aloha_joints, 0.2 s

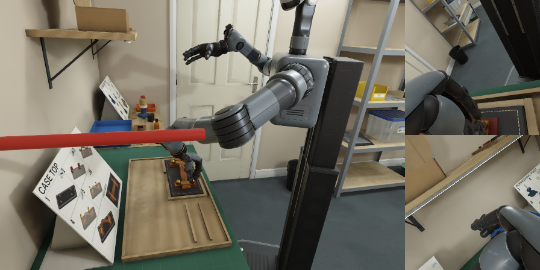R joints 9 81 21 136 -103 52 -75, 460 -118 1330, 35 85 -40, 91 -40 -5, 96, tips 17 -13 122, 29 106 123, 6 107 125, -18 107 121. L joints 46 66 -70 112 106 -63 -82, 400 160 878, -1 2 -100, 57 82 1, 5, tips 21 -38 122, 25 -58 123, 6 -60 124, -13 -42 57. Torso joints 753. Base. Camera 218 1036 1440, 15 -91 -38, -98 -19 5
[0.804, 1.144, -1.230, 1.947, 1.854, -1.096, -1.437, 0.05, 0.021, -0.038, 0.122, 0.025, -0.058, 0.123, 0.006, -0.060, 0.124, -0.013, -0.042, 0.057, 0.152, 1.409, 0.362, 2.381, -1.802, 0.912, -1.305, 1.00, 0.017, -0.013, 0.122, 0.029, 0.106, 0.123, 0.006, 0.107, 0.125, -0.018, 0.107, 0.121, 0.753, 0.000, 0.000, 0.000]

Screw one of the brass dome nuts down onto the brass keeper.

[0.780, 1.167, -1.220, 1.966, 1.852, -1.040, -1.390, 0.03, 0.022, -0.039, 0.122, 0.024, -0.058, 0.123, 0.006, -0.061, 0.124, -0.013, -0.042, 0.057, 0.151, 1.409, 0.362, 2.379, -1.802, 0.912, -1.306, 1.00, 0.017, -0.013, 0.122, 0.029, 0.106, 0.124, 0.006, 0.107, 0.125, -0.018, 0.107, 0.121, 0.753, 0.000, 0.000, 0.000]
